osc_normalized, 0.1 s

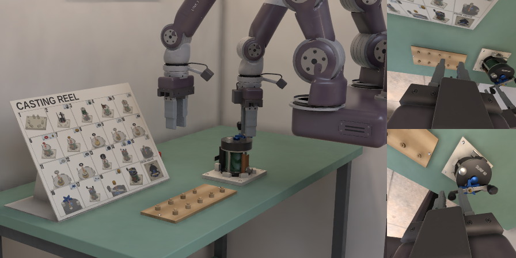R 305 80 1000, 0 0 -100, 72 -70 0, 32. L 416 266 1037, -1 0 -100, -1 -100 0, 32. Base. Camera -495 1488 1348, 56 -80 -21, -82 -58 1

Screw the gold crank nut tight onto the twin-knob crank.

[0.004, -0.002, 0.026, 0.000, 0.000, 0.000, 0.33, 0.000, 0.000, 0.000, 0.000, 0.000, 0.000, 0.32, 0.000, 0.000, 0.000]
